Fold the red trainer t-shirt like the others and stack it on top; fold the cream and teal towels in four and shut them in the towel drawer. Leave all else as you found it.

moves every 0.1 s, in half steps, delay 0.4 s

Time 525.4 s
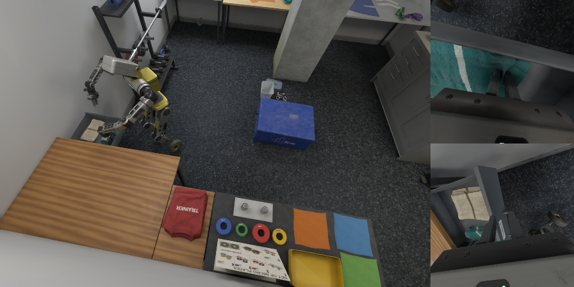C561 R200880570489592464514538592026e234813655 L249913484494600506482504402011e320831485

L504506505
L501506506
L502504504
L502504504501500498490
L502506504
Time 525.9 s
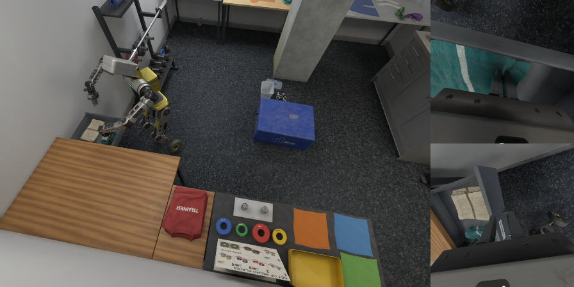C561 R200880570489592464514538592026e234813655 L249913484493600505482504402005e320831484

hold
L502506501
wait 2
L502500501
L502498501
L501494498
L501488498
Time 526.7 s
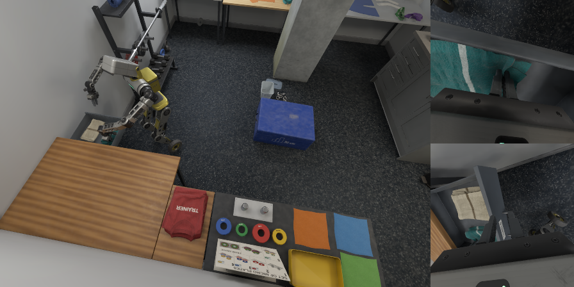C561 R200880570489592464514538592026e234813655 L250912485494600505482504402004e320831484

L501484496
L499484494
hold
hold
hold
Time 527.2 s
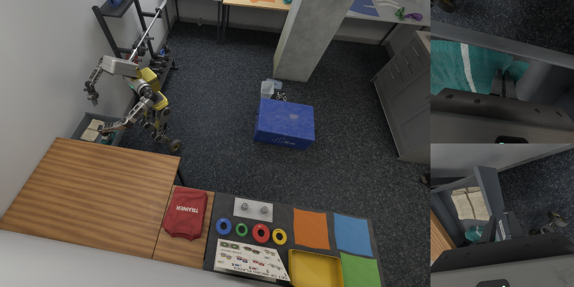C561 R200880570489593464514538592026e234813655 L250910485494600505482504402004e321829482

L499500497494500501500
L497498493489498502500
L497498491486498503500
L497500491486500503500
L498500492486500503500
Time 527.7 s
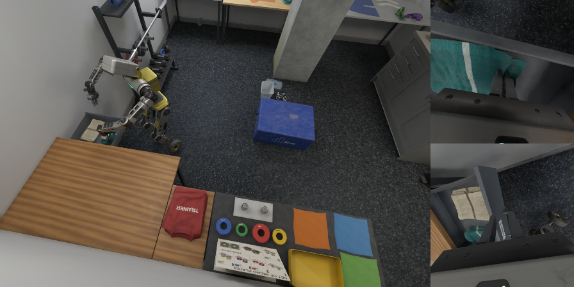C561 R200880570489592464514538592026e234813655 L250909484494600504482503402004e321829482

L498498492486498503500
L497498491484498502500
L497500491484500502500
L496502488483500503500
L495504482481498504500
